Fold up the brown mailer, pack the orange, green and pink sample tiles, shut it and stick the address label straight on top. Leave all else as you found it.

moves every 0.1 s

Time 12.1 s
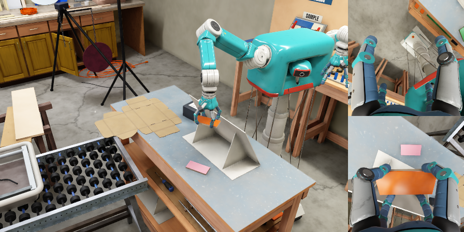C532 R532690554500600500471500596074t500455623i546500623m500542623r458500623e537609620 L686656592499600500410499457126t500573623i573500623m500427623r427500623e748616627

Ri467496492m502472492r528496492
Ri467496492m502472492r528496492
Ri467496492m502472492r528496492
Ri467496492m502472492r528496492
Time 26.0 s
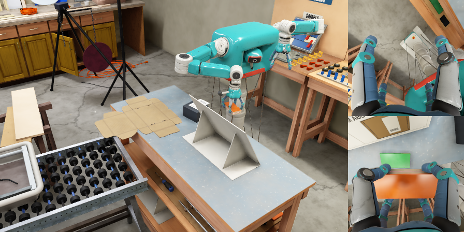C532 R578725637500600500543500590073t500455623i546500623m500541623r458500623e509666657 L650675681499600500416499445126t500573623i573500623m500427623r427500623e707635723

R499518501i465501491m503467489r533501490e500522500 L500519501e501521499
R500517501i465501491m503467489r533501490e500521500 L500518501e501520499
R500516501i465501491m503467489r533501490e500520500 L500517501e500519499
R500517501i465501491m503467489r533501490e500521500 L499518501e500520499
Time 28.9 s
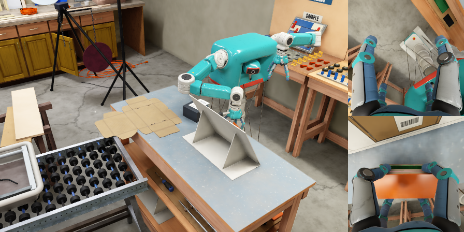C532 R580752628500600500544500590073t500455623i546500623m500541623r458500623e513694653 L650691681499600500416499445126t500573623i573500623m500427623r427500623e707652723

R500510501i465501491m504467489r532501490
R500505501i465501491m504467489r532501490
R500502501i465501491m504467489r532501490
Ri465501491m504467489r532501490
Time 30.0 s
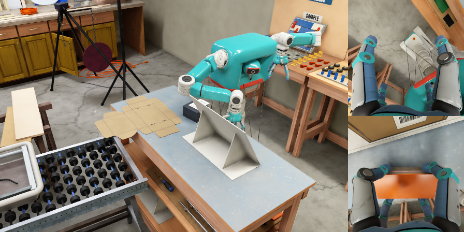C532 R580757628500600500544500590073t500455623i546500623m500541623r458500623e513696653 L650691681499600500416499445126t500573623i573500623m500427623r427500623e707652723

Ri465501491m504467489r532501490
Ri465501491m504467489r532501490
Ri465501491m504467489r532501491
Rt500513498i480501497m502481496r519501497
Rt500501500i498500500m500498500r502500500
R499499501t500499500i501500500m500501500r499500500
R499498501t500498500i502500500m500502500r498500500
R500495501t500497500i503500500m500503500r497500500
R500489501t500493500i506500500m500510500r491500500
R500478500t500484499i516500500m500520499r481500499
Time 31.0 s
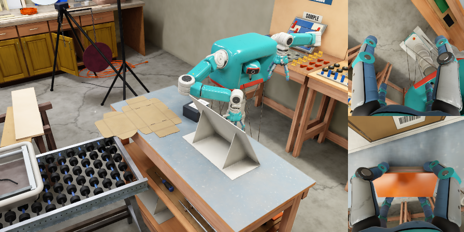C532 R580755628500600500544500590083t500450623i551500623m500546623r453500623e513695653 L650691681499600500416499445126t500573623i573500623m500427623r427500623e707652723

R499464501t500477499i522500500m500525499r476500499
R499454501t500482500m500522500r479500500
R500451501m500513500
R499456501t500497500m500504500
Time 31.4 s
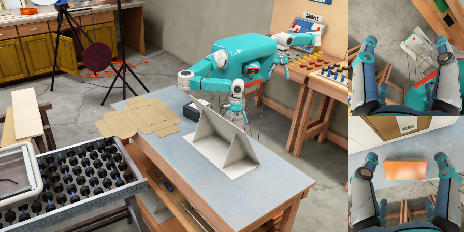C532 R580737628500600500544500590126t500427623i573500623m500573623r427500623e513687653 L650691681499600500416499445126t500573623i573500623m500427623r427500623e707652723

R499465501
R499476501r501500500
R500489501
Rt500501500
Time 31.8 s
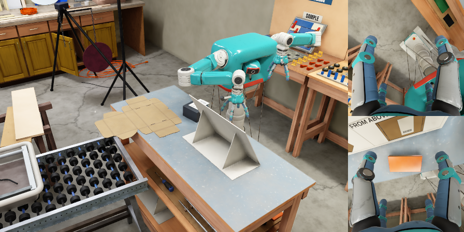C532 R580727628500600500544500590126t500426623i573500623m500572623r428500623e513683653 L650691681499600500416499445126t500573623i573500623m500427623r427500623e707652723

hold
hold
hold
hold
R499500500
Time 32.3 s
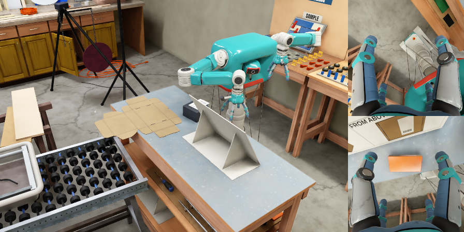C532 R580727628500600500544500590126t500428623i573500623m500572623r428500623e513683653 L650691681499600500416499445126t500573623i573500623m500427623r427500623e707652723

hold
hold
hold
B498500500
B492500498
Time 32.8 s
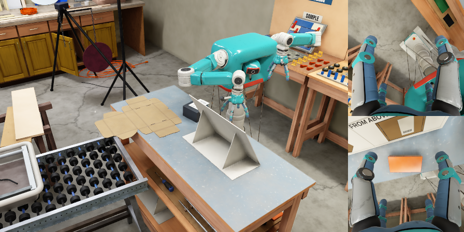C532 R580727628500600500544500590126t500428623i573500623m500572623r428500623e513683653 L650692681499600500416499445126t500573623i573500623m500427623r427500623e707652723

B482500495
B472500493
B463500492
B455500489
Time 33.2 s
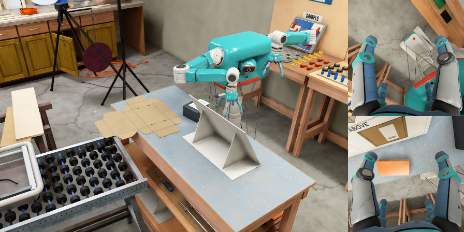C532 R572727639500600500545500589126t500428623i573500623m500572623r428500623e505683665 L643691690499600500415499447126t500573623i573500623m500427623r427500623e700652731

B447500486
B440500483
B436499482
B434499481
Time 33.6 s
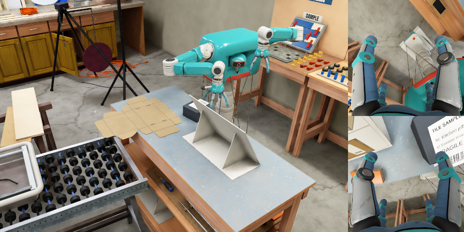C532 R555727662500600500548500588126t500428623i573500623m500572623r428500623e489683690 L627691711499600500414500450126t500573623i573500623m500427623r427500623e687652750

L500499500 B432499477
R499499501 B433500476
B435499475
B437499475
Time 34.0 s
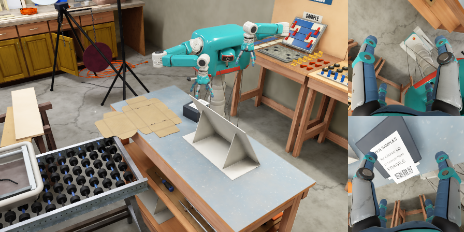C532 R536727689500600500551500586126t500428623i573500623m500572623r428500623e472683720 L611691736499600500412500453126t500573623i573500623m500427623r427500623e671652772

B443500474
B450500473
B457500475
B466499477
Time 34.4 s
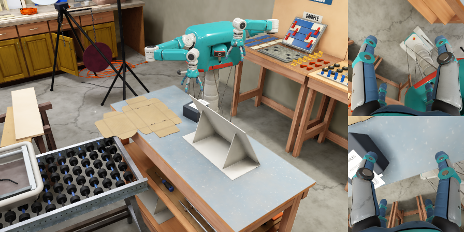C532 R523727711500600500554500584126t500428623i573500623m500572623r428500623e459683743 L598691755499600500410499456126t500573623i573500623m500427623r427500623e660652789

B475499479
B485499479
hold
R501499499
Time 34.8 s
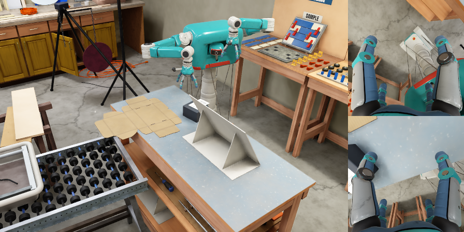C532 R516727719500600500557500582126t500428623i573500623m500572623r428500623e453683753 L593691761499600500409499459126t500573623i573500623m500427623r427500623e656652793

hold
hold
hold
hold
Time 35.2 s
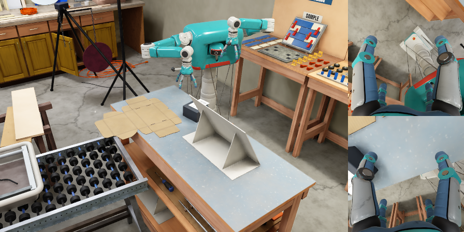C532 R515727719500600500557500582126t500428623i573500623m500572623r428500623e453683754 L592691761499600500409499459126t500573623i573500623m500427623r427500623e655652793

hold
hold
hold
R489502494500498500500 B500500500
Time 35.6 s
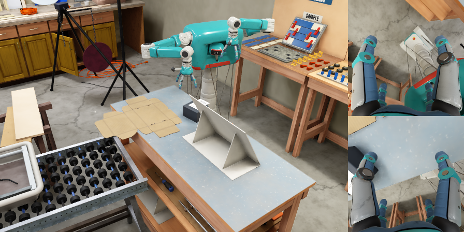C532 R515727719500600500557500582126t500428623i573500623m500572623r428500623e453683754 L592691760499600500409499459126t500573623i573500623m500427623r427500623e655652792

R476506486500496500500
R462510477500495500500
R453512471500493500500
R449514468500492500500
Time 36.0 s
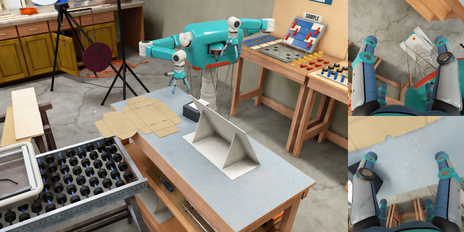C532 R500732710500600501551499586126t500428623i573500623m500572623r428500623e448681759 L592691760499600500409499459126t500573623i573500623m500427623r427500623e655652792

R448514467499492500500
R448514468499492500500
R447514467499492500500
R448514467499492500500
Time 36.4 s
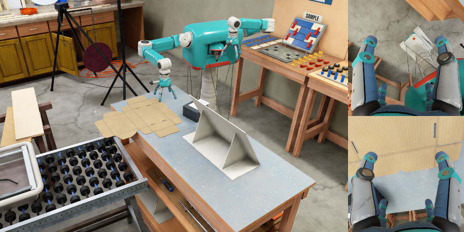C532 R477738695500600500540500591126t500428623i573500623m500572623r428500623e447682761 L592691760499600500409499459126t500573623i573500623m500427623r427500623e655652792

R449514468499492500500
R451517469500492500500
R454520471500492500500
R469523480499493501500
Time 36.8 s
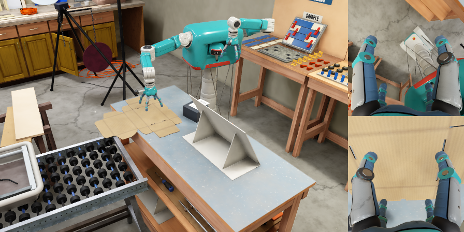C532 R455746682501600501530499596126t500428623i573500623m500572623r428500623e453690754 L592691760499600500409499459126t500573623i573500623m500427623r427500623e655652792

R485524490499495501500
R495516497499497501500
hold
hold
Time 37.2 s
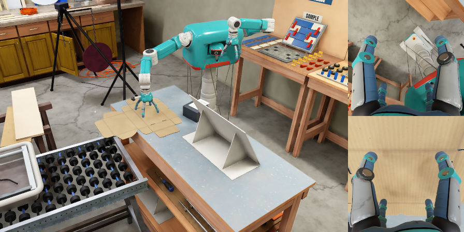C532 R451753679500600500525500597126t500428623i573500623m500572623r428500623e456694751 L592691760499600500409499459126t500573623i573500623m500427623r427500623e655652792

hold
hold
hold
hold
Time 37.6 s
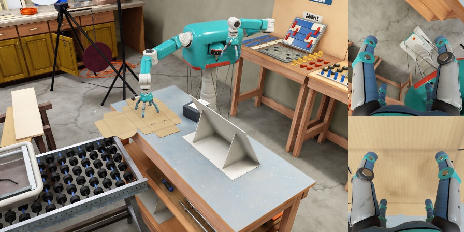C532 R451753679500600500525500597126t500428623i573500623m500572623r428500623e456694751 L592691760499600500409499459126t500573623i573500623m500427623r427500623e655652792

R500498500
hold
hold
hold
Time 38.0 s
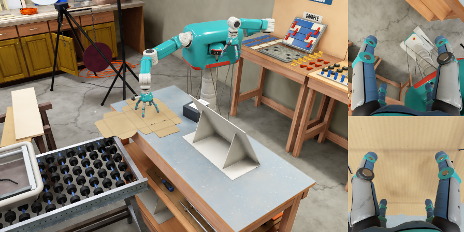C532 R451753679500600500525500597126t500428623i573500623m500572623r428500623e456694751 L592691760499600500409499459126t500573623i573500623m500427623r427500623e655652792

Rt500490495i512500494m500512494r489500494
Rt500480488i513500493m500513493r487500493
Ri513500493m500513493r487500493
Ri511500493m500512492r488500492
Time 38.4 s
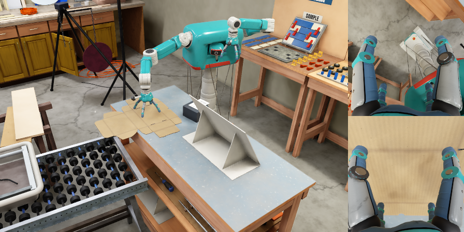C532 R451753679500600500525500597126t500412614i584500617m500583618r417500618e456694751 L592691760499600500409499459126t500573623i573500623m500427623r427500623e655652792

Ri508500494m500509494r491500494
hold
hold
hold
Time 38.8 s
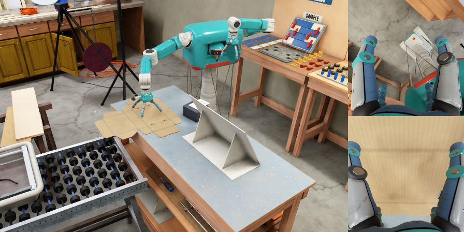C532 R451753679500600500525500597126t500407611i592500612m500592612r408500612e456694751 L592691760499600500409499459126t500573623i573500623m500427623r427500623e655652792

Rr499500499
hold
hold
R502506501
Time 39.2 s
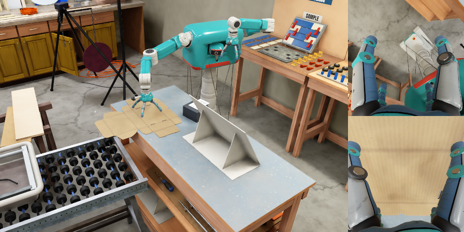C532 R451753679500600500525500597126t500407611i592500611m500592612r408500611e456694751 L592691760499600500409499459126t500573623i573500623m500427623r427500623e655652792

R504514501
R503517501
R500514501
R499510501
